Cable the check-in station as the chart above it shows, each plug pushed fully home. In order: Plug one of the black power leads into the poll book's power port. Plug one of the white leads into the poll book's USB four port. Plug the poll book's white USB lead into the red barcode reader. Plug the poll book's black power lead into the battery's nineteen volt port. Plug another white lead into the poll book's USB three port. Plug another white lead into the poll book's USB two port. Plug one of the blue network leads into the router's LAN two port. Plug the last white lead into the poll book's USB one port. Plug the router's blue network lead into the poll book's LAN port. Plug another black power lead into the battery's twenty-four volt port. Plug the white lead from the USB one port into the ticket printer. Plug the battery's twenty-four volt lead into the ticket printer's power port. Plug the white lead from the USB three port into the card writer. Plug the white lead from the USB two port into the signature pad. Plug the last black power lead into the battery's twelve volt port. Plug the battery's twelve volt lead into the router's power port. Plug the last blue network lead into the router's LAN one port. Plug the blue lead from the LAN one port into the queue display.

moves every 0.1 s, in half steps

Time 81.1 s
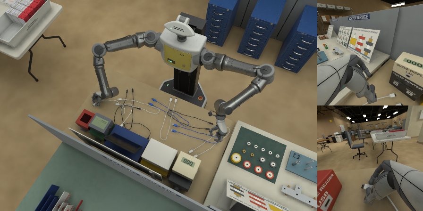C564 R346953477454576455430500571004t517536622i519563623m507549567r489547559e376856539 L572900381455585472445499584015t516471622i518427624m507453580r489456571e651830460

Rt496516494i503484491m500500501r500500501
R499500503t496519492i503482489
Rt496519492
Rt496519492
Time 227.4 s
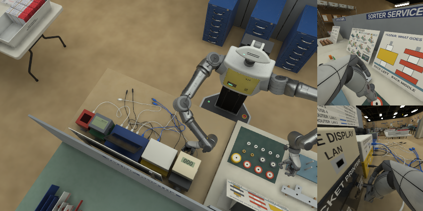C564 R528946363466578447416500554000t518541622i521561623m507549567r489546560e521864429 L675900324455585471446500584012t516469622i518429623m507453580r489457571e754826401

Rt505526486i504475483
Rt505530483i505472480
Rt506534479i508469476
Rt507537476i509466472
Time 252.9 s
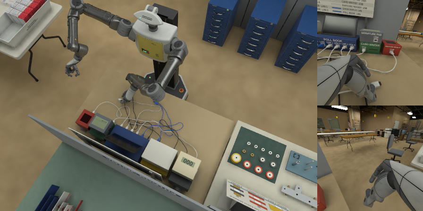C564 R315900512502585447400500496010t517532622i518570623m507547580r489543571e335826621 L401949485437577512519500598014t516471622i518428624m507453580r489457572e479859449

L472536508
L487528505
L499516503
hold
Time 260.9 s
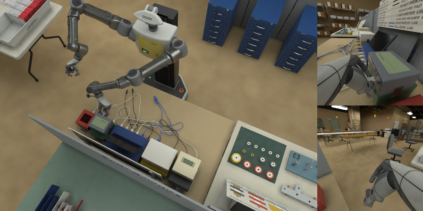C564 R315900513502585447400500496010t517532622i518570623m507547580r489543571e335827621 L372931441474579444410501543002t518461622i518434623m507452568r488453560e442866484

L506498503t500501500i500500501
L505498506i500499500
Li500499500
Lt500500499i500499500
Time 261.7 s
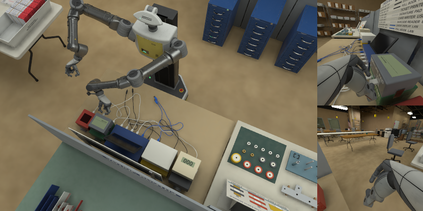C564 R315900512502585447400500496010t517532622i518570623m507547580r489543571e335827621 L374926444474578444410501543013t517469622i518427623m507453571r489455563e444862480

L522458534500518500500i500501500m499500507r500502507
L521470527500534500500m499500506r500500505
L521480523500546500500m500501505r500500504
L524488521500554500500m500500502e557470441
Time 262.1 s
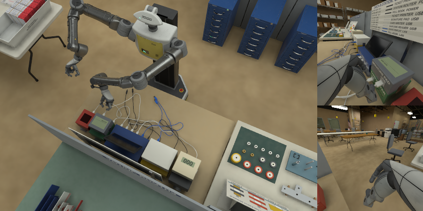C564 R315900512502585447400500496010t517532622i518570623m507547580r489543571e335827621 L377919451461578451422500563014t516470622i518428624m507453579r489457570e453853469

L528490524500558500500m500500501r500500501e564470442
L531494525500560500500e566472445
L531500525500558500500
L530502523502558499500
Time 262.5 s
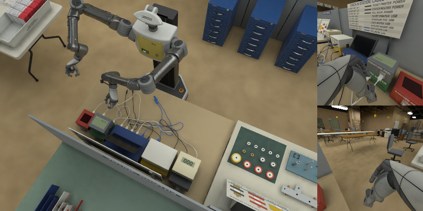C564 R315900512502585447400500496010t517532622i518570623m507547580r489543571e335826621 L382919457444578471456501590014t516470622i518428624m507453580r489457571e467846457

L530504523502560499500
L532506522501560502500
L534506523501558502500
L534508523501558502500
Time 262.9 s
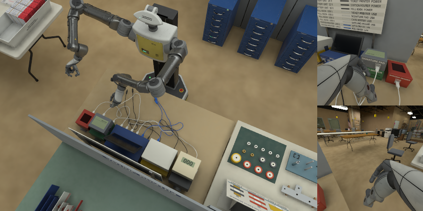C564 R315900512502585447400500496010t517532622i518570623m507547580r489543571e335826621 L388920463437577498498501600014t516470622i518428624m507453580r489457571e483842449

L533510524503560501500
L533514524502560499500
L533514524500560500500
L534514527501560502500e557484488
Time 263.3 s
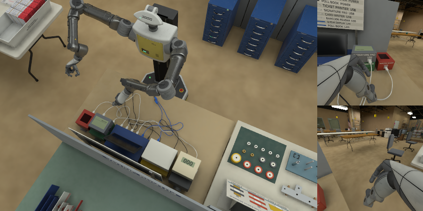C564 R315900512502585447400500496010t517532622i518570623m507547580r489543571e335826621 L395923469442578525541501591014t516470622i518428624m507453580r489457571e499840443

L537514528503560501500e548480493
L539518532503560501500e539492493
L540520533503560501500e527500495
L542526537503560501500e505490502
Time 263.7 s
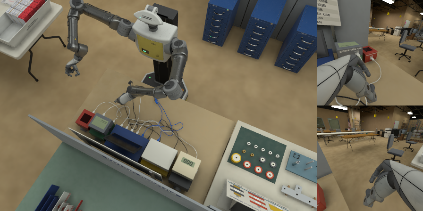C564 R315900512502585447400500496010t517532622i518570623m507547580r489543571e335826621 L403927477459577548576500565014t516470622i518428624m507453580r489457571e508838442

L543528539501560502500e476474510
L546536546501560502500e454470515
L551544555502556499500e441482517
L551550555502548499500e447504512
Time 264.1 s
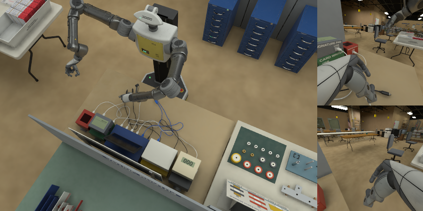C564 R315900513502585447400500496010t517532622i518570623m507547580r489543571e335826621 L414935488482577562596501527014t516470622i518428624m507453580r489457571e502835444

L550552553502538499500e460522505
L543550548500522500500
L533542537500510500500
L520522521
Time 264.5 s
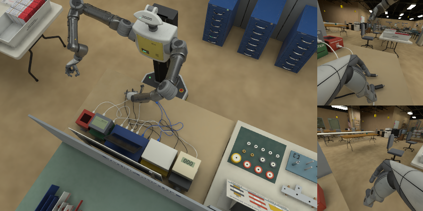C564 R315900512502585447400500496010t517532622i518570623m507547580r489543571e335826621 L423946498494576564600501508014t516470622i518428624m507453580r489457571e499842443

L508506507
hold
hold
hold
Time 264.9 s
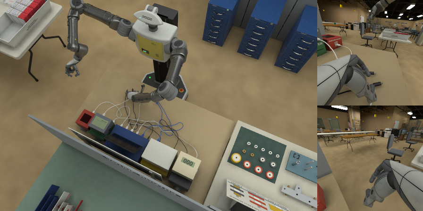C564 R315900512502585447400500496010t517532622i518570623m507547580r489543571e335826621 L424947499495576564600500508014t516470622i518428624m507453580r489457571e499843443

hold
hold
L502500499
hold
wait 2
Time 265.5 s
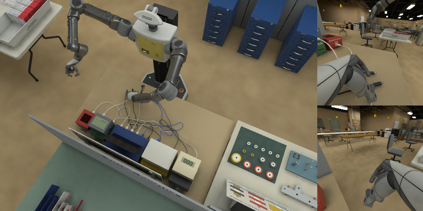C564 R315900512502585447400500496010t517532622i518570623m507547580r489543571e335826621 L424947499495576564600500508014t516470622i518428624m507453580r489457571e499843443

L499516521500502500500
L497534538500504500500
L499536532500504500500
L501528515
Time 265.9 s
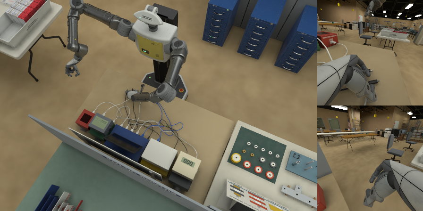C564 R315900512502585447400500496010t517532622i518570623m507547580r489543571e335826621 L423953504496576565600500506014t516470622i518428624m507453580r489457571e496849443

L503514505
L504504503
hold
Lt500500501
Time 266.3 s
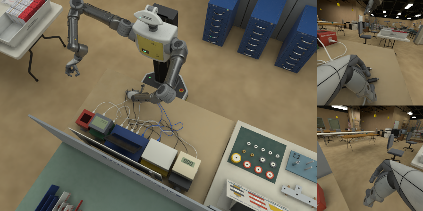C564 R315900512502585447400500496010t517532622i518570623m507547580r489543571e335826621 L423954505496576564600500506013t516470622i518428623m507453580r489457571e496852443

L503500501i500501500
L503502501t500496500i500505500
hold
Lt501496500i501505500
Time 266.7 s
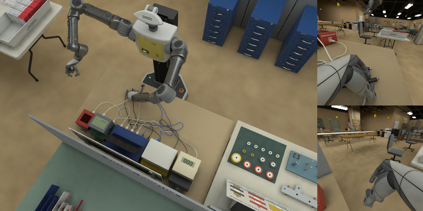C564 R315900512502585447400500496010t517532622i518570623m507547580r489543571e335826621 L424955505496576564600500506008t517467622i518432623m507453580r489457571e496852443

Lt501496500i501505500
L503502501
Lt500497501i500505500
Lt500497501i500504500
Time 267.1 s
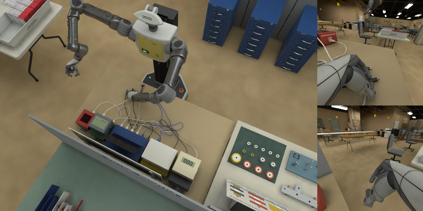C564 R315900512502585447400500496010t517532622i518570623m507547580r489543571e335826621 L424955505496576564600500506002t517464622i519437624m507453580r489457571e496852443

Lt500497501i500505500
Lt500499500i500501500
Lt500495498i501506497m500500499r500500499
Lt501489497i502511495m500500497r500500497
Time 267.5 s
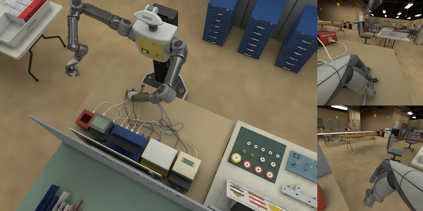C564 R315900512502585447400500496010t517532622i518570623m507547580r489543571e335826621 L424955505496576564600500506000t518463622i519439623m507453579r489457571e496852443

Lt501487496i502513494m500500496r500500497
Lt501487496i502512494r500500497
Lt501488496m500500497r500500497
Lt501488496m500500497r500500497
L504498500t501484494i503515491m500500497r500500497
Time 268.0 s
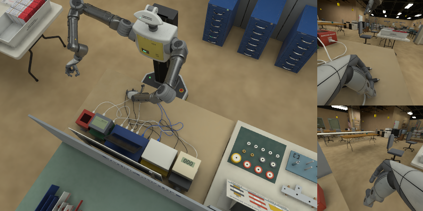C564 R315900512502585447400500496010t517532622i518570623m507547580r489543571e335826621 L424955505496576564600500506000t518462622i519440623m507453574r489457566e496852443

L514486502500496500500t503472487i506526482m500500497r500499497
L530470502500492500500t504467483i506530477m500500497
L555466489498478501500t503472486i504526482m500500497r500499497
L576468472501462502500t502477489i504521486m500500497
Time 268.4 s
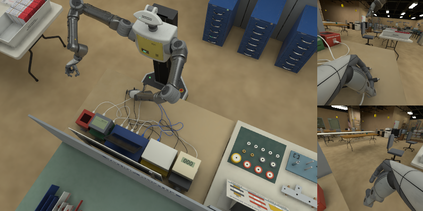C564 R315900512502585447400500496010t517532622i518570623m507547580r489543571e335826621 L429950504491577563599500514000t518461622i520440623m507453570r489456562e508851440

L590474448501450502500t502479491i504520489m500499498r500499498
L593476427500444500500t503475488i505523485r500499499
L581472413500440500500t503472486i506526482m500498499r500498499
L565466403501440502500t504468482i507529478
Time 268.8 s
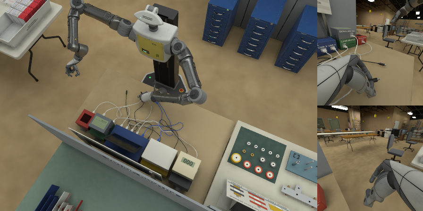C564 R316900512502585447400500496010t517532622i518570623m507547580r489543571e335826621 L446944489467577555586500551000t518461622i519441623m507452568r489454560e552862443

L553462398501440502500t505465480i508532475
L550462397500440500500t506461476i509534471
L553464398500438500500t506462476
L557464398501438502500t506462476e568490544
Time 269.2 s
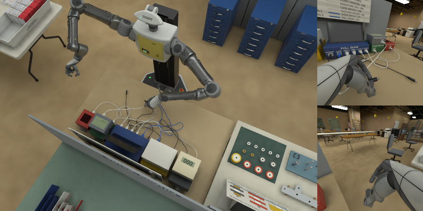C564 R315900512502585447400500496010t517532622i518570623m507547580r489543571e335826621 L457936466447577535555500583000t518459622i519439623m507451567r489453560e576863455

L562464402501438502500t505463476e555482537
L565464403498438501500t505463476e543480530
L566468405498438501500t505463476e531482525
L566470405498438501500t505464476e520486517
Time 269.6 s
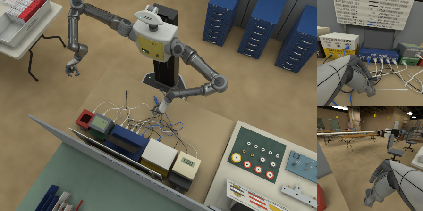C564 R315900512502585447400500496010t517532622i518570623m507547580r489543571e335826621 L470929444437577509514500599000t518458622i519438623m507451567r489453560e586858462

L566478407500438500500t505464476e509490509
L568486406500438500500t505464476
L570494405498438501500t505464476
L571502407498438501500t505464476
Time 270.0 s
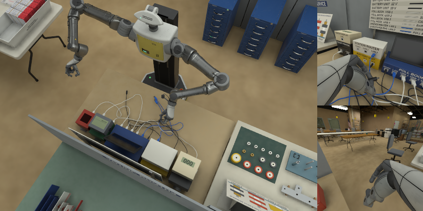C564 R315900512502585447400500496010t517532622i518570623m507547580r489543571e335826621 L485926423439577481469500595000t518458622i519438623m507451567r489453560e589857464

L568514406498438501500t505464476
L560524403499438498500t505464476i509537470
L541538402499438498500t505464476
L518552405500440500500t505464476
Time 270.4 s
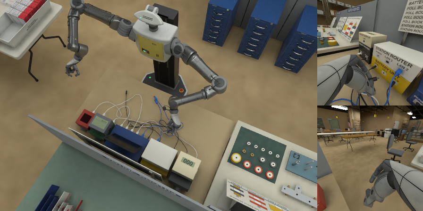C564 R316900512502585447400500496010t517532622i518570623m507547580r489543571e335826621 L499931402453577456431500573000t518458622i519438623m507451567r489453560e584864460

L493560418500444500500t505464476e406578445
L477558433497452499500t505464476e399570449
L469550449497468499500t505464476e414560464
L470540464499484498500t505464476
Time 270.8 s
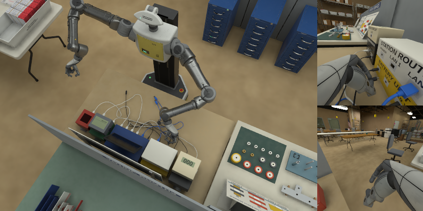C564 R315900512502585447400500496010t517532622i518570623m507547580r489543571e335826621 L497943386470577444411499546000t518458622i519438623m507451567r489453560e567878451

L481522481t505464476
Lt505465476
L498500501498500501500t505466478i509536472
Lt503471482i507532477m500500499r500499499
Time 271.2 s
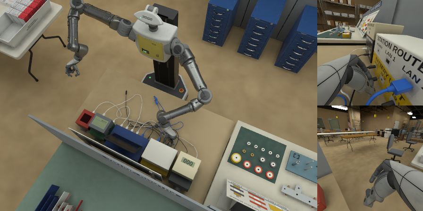C564 R316900512502585447400500496010t517532622i518570623m507547580r489543571e335826621 L494946383472577442410500544000t518458622i519438623m507451567r489453560e562881450

L498500501500500500500t503475486i506529482m500499497r500499498
L496496502507502496500t502480490i505524487
L495494503514504493500t502483492i504521489m500500499
L496494500512502494500t502482491m500501502r500500501
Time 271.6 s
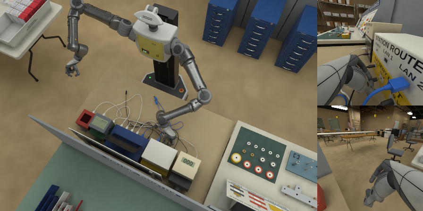C564 R315900512502585447400500496010t517532622i518570623m507547580r489543571e335826621 L493946383473580447411500545000t518460623i519439624m507450565r489453558e561880449

Lt502481491i504519489
L499498498t502481491
L499498498t502481491m500500501r500501501
Lt502481491
